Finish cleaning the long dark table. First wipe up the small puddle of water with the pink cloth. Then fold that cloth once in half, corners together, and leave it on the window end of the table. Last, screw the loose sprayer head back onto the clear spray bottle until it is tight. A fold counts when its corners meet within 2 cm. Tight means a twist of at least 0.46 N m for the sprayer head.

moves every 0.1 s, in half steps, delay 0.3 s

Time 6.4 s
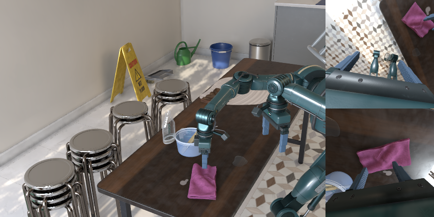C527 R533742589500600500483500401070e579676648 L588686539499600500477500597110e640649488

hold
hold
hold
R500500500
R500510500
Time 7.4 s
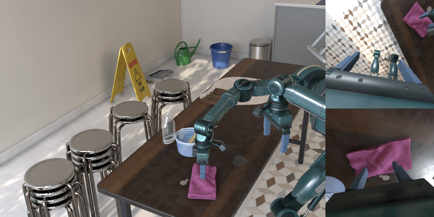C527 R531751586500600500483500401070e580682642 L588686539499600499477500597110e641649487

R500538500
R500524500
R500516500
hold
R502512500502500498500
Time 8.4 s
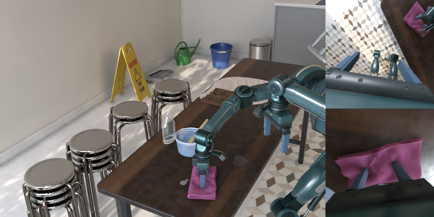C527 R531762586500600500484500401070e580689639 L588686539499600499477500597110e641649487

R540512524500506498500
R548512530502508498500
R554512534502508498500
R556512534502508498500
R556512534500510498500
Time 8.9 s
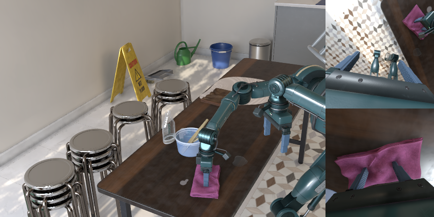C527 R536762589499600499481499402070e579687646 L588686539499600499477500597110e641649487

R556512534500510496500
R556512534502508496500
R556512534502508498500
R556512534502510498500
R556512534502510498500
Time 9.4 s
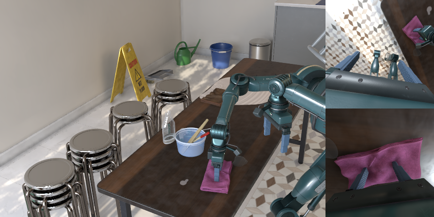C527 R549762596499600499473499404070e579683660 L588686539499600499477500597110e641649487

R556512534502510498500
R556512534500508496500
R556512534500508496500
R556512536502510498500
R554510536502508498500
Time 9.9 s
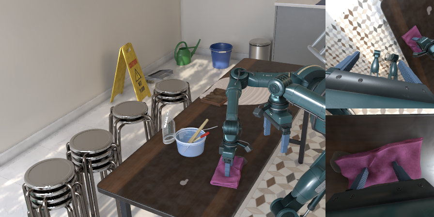C527 R562762604499600500465499406070e581680671 L588686539499600499477500597110e641649487

R552510540502506498500
R544510544500506498500
R534510546
R528510548
R526512548
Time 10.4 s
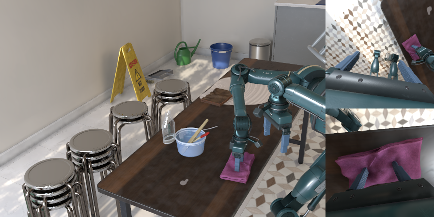C527 R575762612499600500460499409069e583679681 L588686539499600499477500597110e641649487

R524510550
R524510550
R520510550
R514510550
R500510546
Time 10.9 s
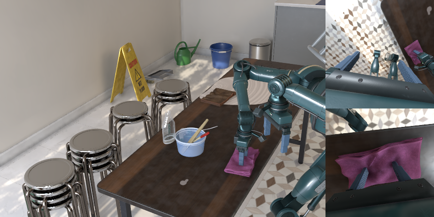C527 R581762623499600499458499409069e589679692 L588686538499600500477500597110e641649487

R482510540502500498500
R466510526
R460508506
R460508486
R468508470
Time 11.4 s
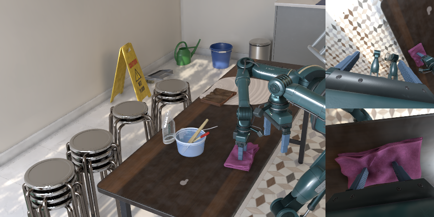C527 R580762633500600499458499409070e595679702 L588686538499600499477500597110e641649487

R476508460
R480508456
R480508456
R480508456
R488508454
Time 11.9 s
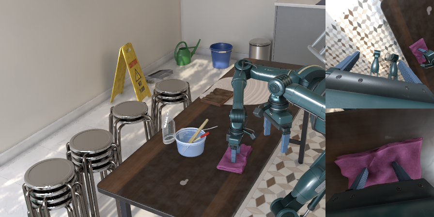C527 R572762627500600500458500409070e591679696 L588686539499600499477500597110e641649487

R500510454
R516510462
R532508474
R542510492
R542510514
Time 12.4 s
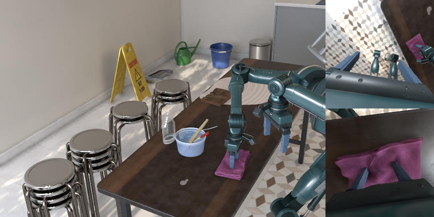C527 R570762616500600500458500409070e585680686 L588686539499600499477500597110e641649487

R536510532
R530510544
R526510548
R524510550
R522510550
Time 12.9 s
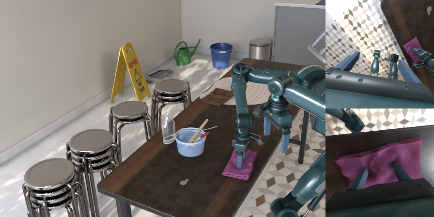C527 R578762617499600499459499409069e586680687 L588686538499600499477500597110e641649487

R520510550
R510510548
R494510546
R474510536
R460510520
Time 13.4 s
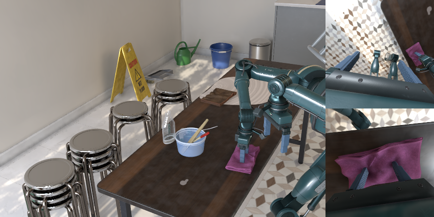C527 R583762628499600499459499409069e592680698 L588686538499600500477500597110e641649487

R458510494502498500500
R462508466502496500500
R468508448
R472508438500496500500
R476508438500494500500
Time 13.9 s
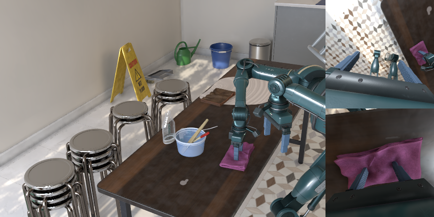C527 R576762632500600500459500409070e594681701 L588686539499600499477500597110e641649487

R476508436500494500500
R476508436500496500500
R476508436500496500500
R478508436500494500500
R476510436
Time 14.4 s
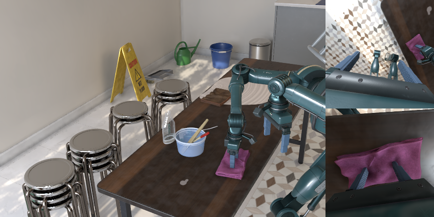C527 R568762616500600500463500407070e586681687 L588686539499600499477500597110e641649487

R476510438500496500500
R476510438500496500500
R480510442500494500500
R482510448
R488510462
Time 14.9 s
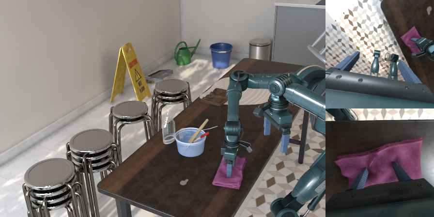C527 R562762601500600500467500406070e580683671 L588686539499600499477500597110e641649487

R494510482
hold
R500510500
hold
hold
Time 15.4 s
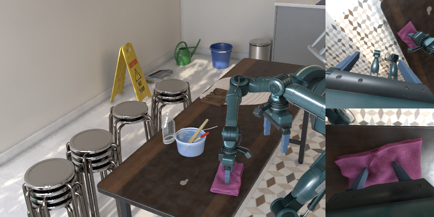C527 R559762591500600500469500405070e579685660 L588686539499600499477500597110e641649487

R500510500500498498500
R500508500
R500492500
R500470500500500500490
R498454490502500500490
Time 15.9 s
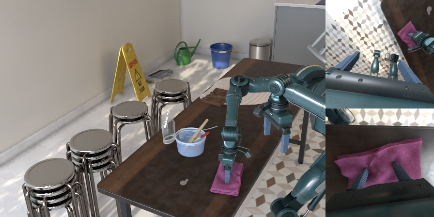C527 R559762591500600500469500405070e579685660 L588686539499600499477500597110e641649487

R492448474504500500490
R484462448508500496492
R476478424512500494500
R474494416516500496500
R476500422514500496500
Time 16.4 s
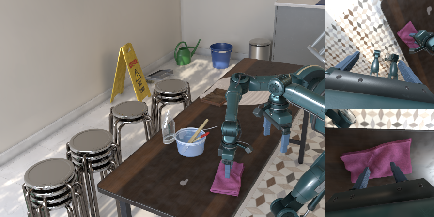C527 R558753588501600502469502405054e579681658 L588686539499600499477500597110e641649487

R484514446510500498500
R492528472
R496526492
hold
R498502500
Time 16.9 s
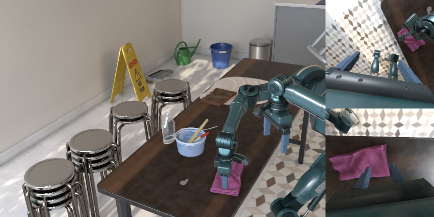C527 R552753570505599513470514406052e583684630 L588686539499600499477500597110e641649487

hold
hold
R498510500
R498522500
R498532498
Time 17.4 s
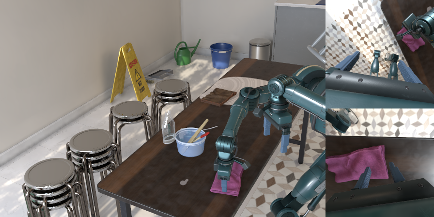C527 R552756569504599513470514406052e583686628 L588686539499600499477500597110e641649487

R498532498
R500524498
R500514500
R500510500
R500508500
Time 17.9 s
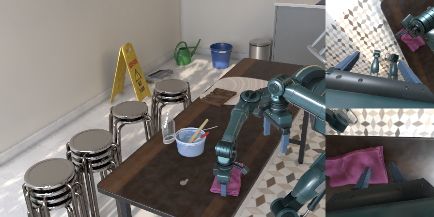C527 R551762569504599513470514406052e584689626 L588686539499600499477500597110e641649487

hold
R500508502502500500488
hold
R500508502
hold
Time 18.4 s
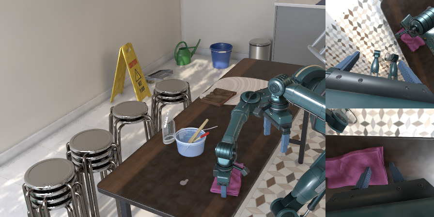C527 R551763569504599513470513406052e584690626 L588686539499600499477500597110e641649487

R500506504500500500490
R500508504500500500490
R500506500500500500493
R500508500
hold
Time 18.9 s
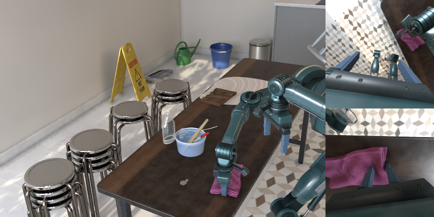C527 R551763569504599513470514406031e584690626 L588686539499600499477500597110e641649487

hold
R500506500500500500490
hold
R500508498498500500497
hold
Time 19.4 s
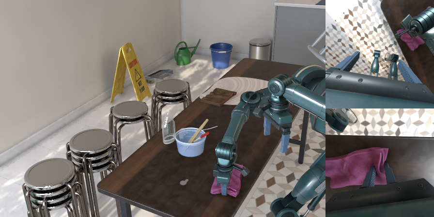C527 R551763569504599514470514406022e584690626 L588686539499600499477500597110e641649487

R500508498500500500492
R500508498500500500492
R502508498498500500494
R502508500498500500494
R500508500498500500495
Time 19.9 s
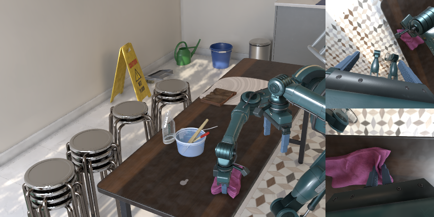C527 R551763569504599514470515406012e585690625 L588686539499600499477500597110e641649487

R500508500500498498495
R500508500500498498495
R500508498500500500500
hold
hold
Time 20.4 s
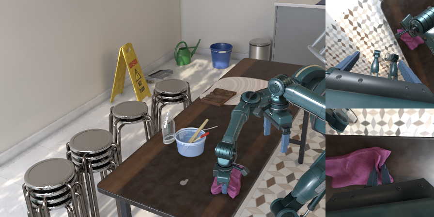C527 R551763569504599514470515406010e584690625 L588686539499600499477500597110e641649487

hold
hold
hold
hold
hold
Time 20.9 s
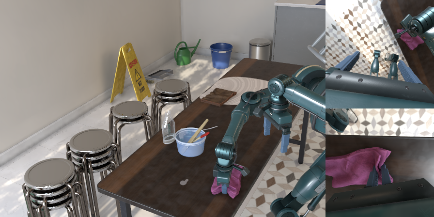C527 R551763569504599514470515406010e585690625 L588686539499600499477500597110e641649487

hold
hold
hold
R500504500496500500500
R502490506484500504500
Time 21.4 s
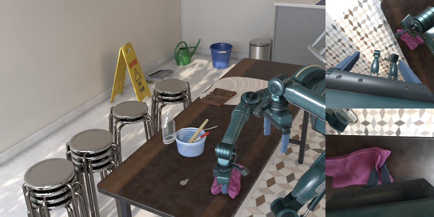C527 R551763569504599514470515406010e585690625 L588686539499600499477500597110e641649487

R504474510472500508500
R506460516466500510500
R508454516464500510500
R508458520464500510500
R508462524464500510500
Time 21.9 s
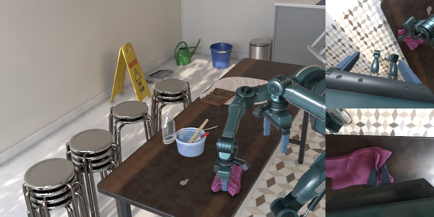C527 R552759571500600501470501405010e581688634 L588686539499600499477500597110e641649487

R508466526464500512500
R510470528464500512500
R512474532464500510500
R512474534464500510500
R512476536464500510500
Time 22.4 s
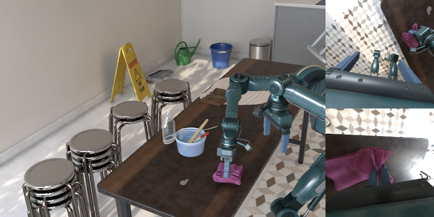C527 R554748576490595469471468410010e579683662 L588686539499600500477500597110e641649487

R514482540464500510500
R514488546466500510500
R516496550466500512500
R518506552468500510500
R520514554472498508500
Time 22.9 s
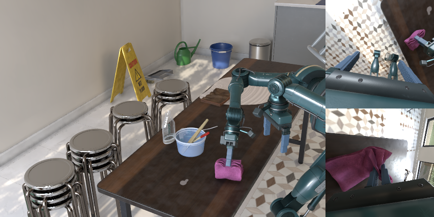C527 R557742586481578441476438426009e586687688 L588686539499600500477500597110e641649487

R518522554476498508500
R516528548480500506500
R512530540486500504500
R510530532492500502500
R508532528494500502500
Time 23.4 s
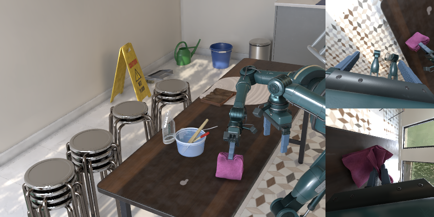C527 R562745600475559423482419444009e601693708 L588686539499600499477500597110e641649487

R508530524e512498510
R504520516498500500500
hold
hold
hold
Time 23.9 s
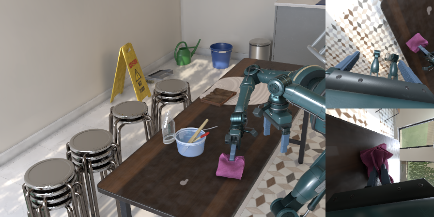C527 R564752608474553419484415450009e608694714 L588686539499600499477500597110e641649487

R502500500
hold
hold
hold
hold
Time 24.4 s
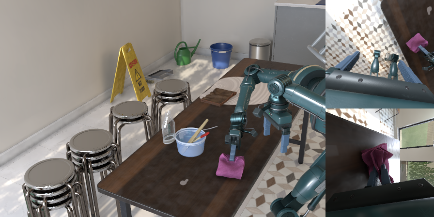C527 R564753608474553419484415450009e609694715 L588686539499600499477500597110e641649487

hold
hold
hold
hold
hold
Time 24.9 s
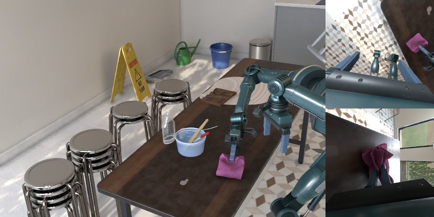C527 R564753608474553419484415450009e609694715 L588686539499600499477500597110e641649487

hold
hold
hold
hold
hold
